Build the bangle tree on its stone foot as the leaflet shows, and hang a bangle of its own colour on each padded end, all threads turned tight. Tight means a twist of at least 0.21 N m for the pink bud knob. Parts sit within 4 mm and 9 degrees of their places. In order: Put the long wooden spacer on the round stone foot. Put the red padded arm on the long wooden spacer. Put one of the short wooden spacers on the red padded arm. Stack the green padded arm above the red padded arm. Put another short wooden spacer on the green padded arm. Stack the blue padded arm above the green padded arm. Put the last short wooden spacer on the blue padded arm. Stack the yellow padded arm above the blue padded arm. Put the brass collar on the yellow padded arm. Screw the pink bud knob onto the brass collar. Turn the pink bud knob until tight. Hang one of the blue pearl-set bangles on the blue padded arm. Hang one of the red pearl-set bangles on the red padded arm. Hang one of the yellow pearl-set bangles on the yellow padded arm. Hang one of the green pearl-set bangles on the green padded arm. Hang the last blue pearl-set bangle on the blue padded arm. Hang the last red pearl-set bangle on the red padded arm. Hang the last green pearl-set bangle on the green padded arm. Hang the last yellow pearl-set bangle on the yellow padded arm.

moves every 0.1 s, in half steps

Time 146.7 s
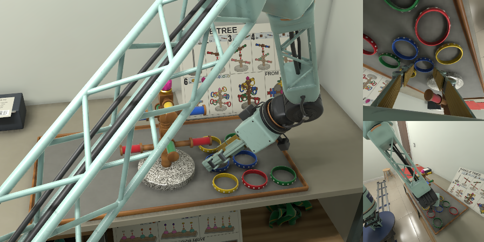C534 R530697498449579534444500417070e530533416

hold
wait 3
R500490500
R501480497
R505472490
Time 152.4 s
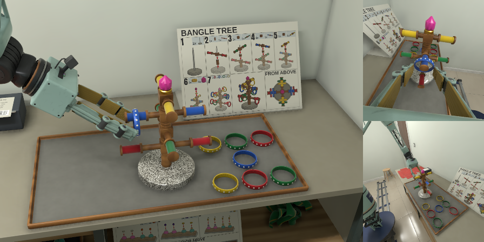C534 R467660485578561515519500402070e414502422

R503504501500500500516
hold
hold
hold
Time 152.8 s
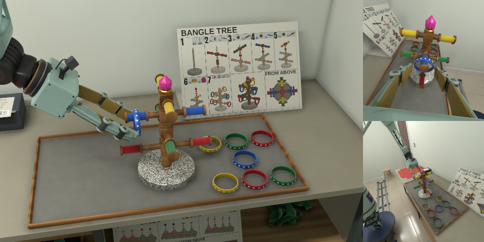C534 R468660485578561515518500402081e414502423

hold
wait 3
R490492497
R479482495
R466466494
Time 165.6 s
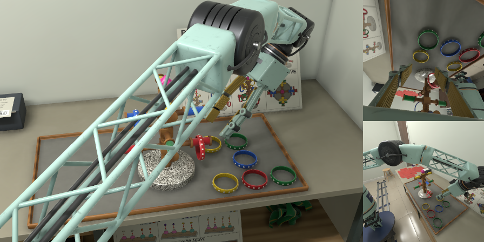C534 R531682519443578473542499409083e523581444

R487508528505494496500
R494506513
R498502505
hold
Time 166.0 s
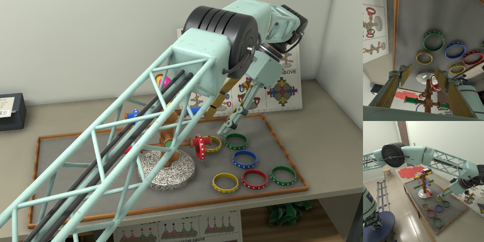C534 R530683522444579473544500410083e521585446

hold
hold
hold
hold
R498508501
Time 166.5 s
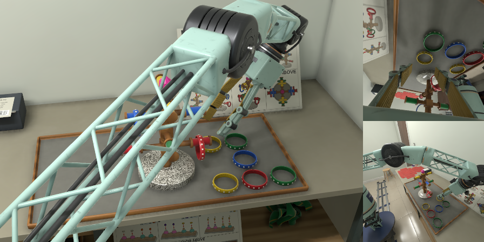C534 R530683522444579473543500410083e521584446

R495518498
R490534495499500498500
R486544492
R485548495
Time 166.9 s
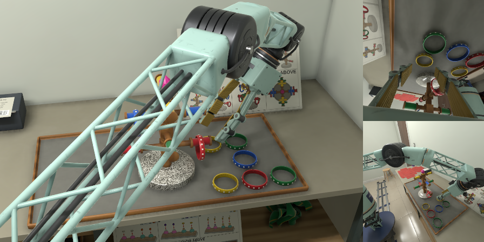C534 R528689521445579473543500410083e520585446

R487544494
R490532497
R492520496
hold
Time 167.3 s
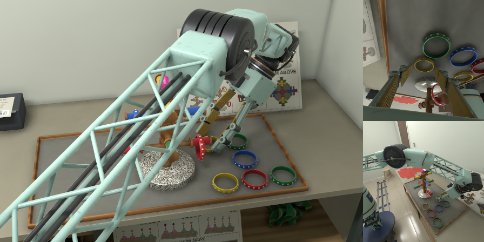C534 R526697520445579473543500410083e519586447

R500502500
hold
R500500500500500500479
R500500500
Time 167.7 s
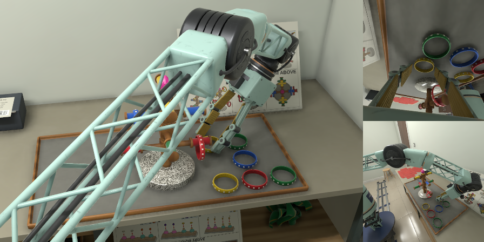C534 R526697520445579473543500410083e519586447

R500502500
hold
hold
hold
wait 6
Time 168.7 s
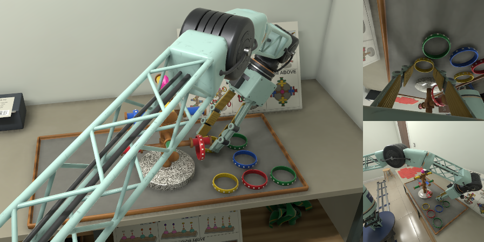C534 R526697520445579473543500410071e519586447

R498490501
R500474500
R512452493504498499500
R527440486510498498500
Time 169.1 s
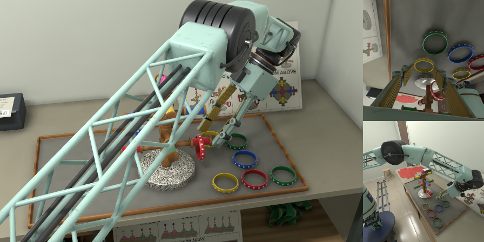C534 R527690519445580474544501410071e519581446

R536438476518498497500
R542442469525496497500
R539446462528494496500
R535450457529494493500
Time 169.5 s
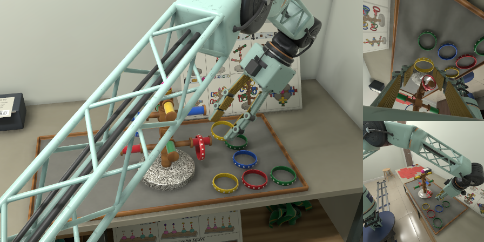C534 R535679512447584488547518413071e523557436

R529452451533492492500
R522452445535490491500
R517450438536490493500
R510450434534490494500
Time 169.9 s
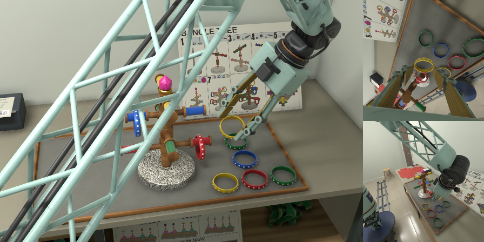C534 R539670502451587506552535423071e524529419

R502452431532488494500
R493456430532488494500
R487456430532486494500
R480458430532486494500
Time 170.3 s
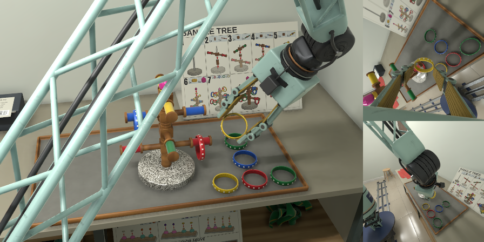C534 R538659485454584528561553441071e522508400

R474460431532486494500
R466464432532484494500
R462464433532484494500
R458468439533484496500
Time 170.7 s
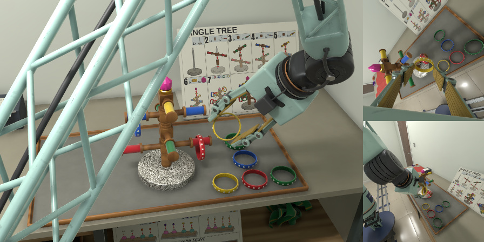C534 R532653472456579543568561459071e518493384

R455470442533484496500
R452472445535484496500
R447474449534482494500
R447478456534482494500
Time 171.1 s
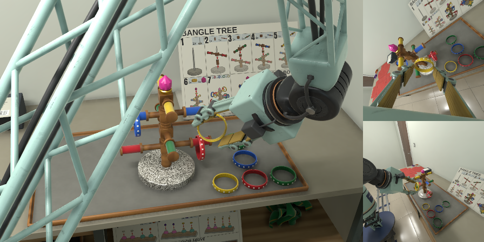C534 R522646460455569557575563483071e516486373

R444482463532484494500
R440484471534484494500
R437488479532484494500
R437496492526488496500
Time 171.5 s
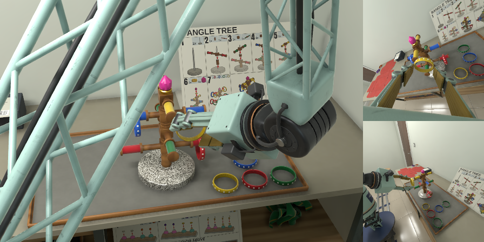C534 R508643452453555569580559508071e517484369

R443498502520490497500
R459500509
R478500508504496500500
R489502506
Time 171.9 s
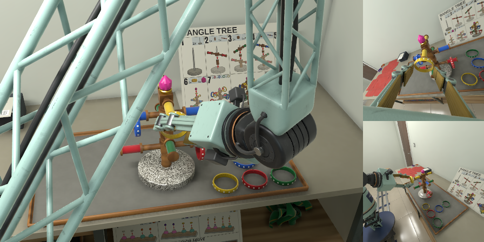C534 R500643454452551571581557514071e517486373

hold
R498500501
hold
hold
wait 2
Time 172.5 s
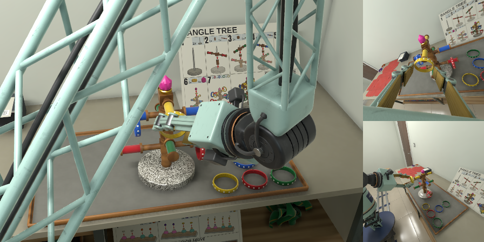C534 R500643454451550571581557515071e518486373

R499500509
R497502520
R493504537
R492506546
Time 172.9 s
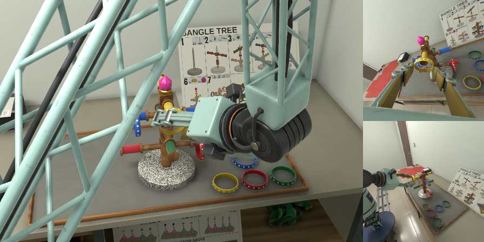C534 R499644459450551571580557515071e517487376

R492510548500502500500
R492512541
R495514527
R498514511
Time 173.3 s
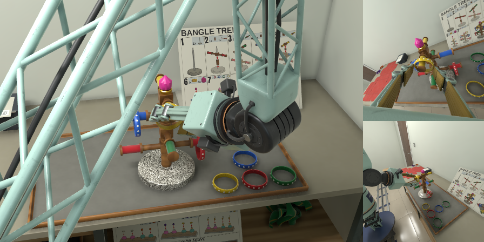C534 R497646467451551571581557515071e515490382

R501508504
R500504500500502500515
R500502500
R500500500500500500500
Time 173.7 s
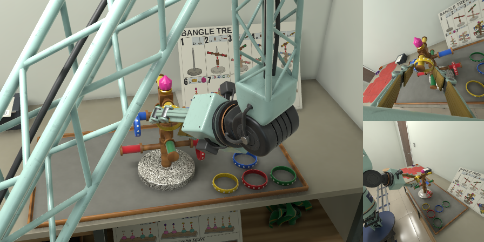C534 R497647467451550571581557514076e516491383

hold
hold
hold
hold
hold
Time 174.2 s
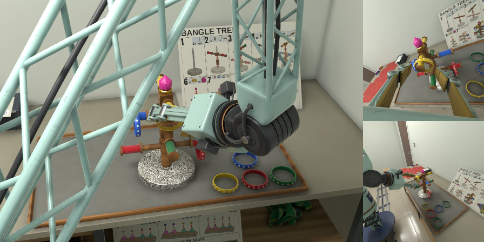C534 R497647467451550571581558514087e516491383

R505494492
R512488481
R523476466
R533470458
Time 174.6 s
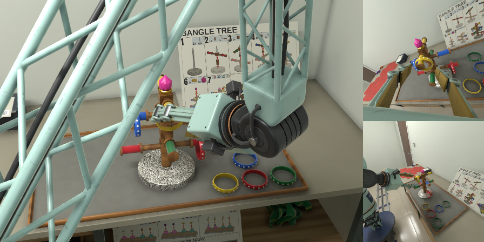C534 R501644462452550571581557514087e516489379

R542470459503498497500
R548480469504494494500
R553498493507492491500
R559516516510492488495
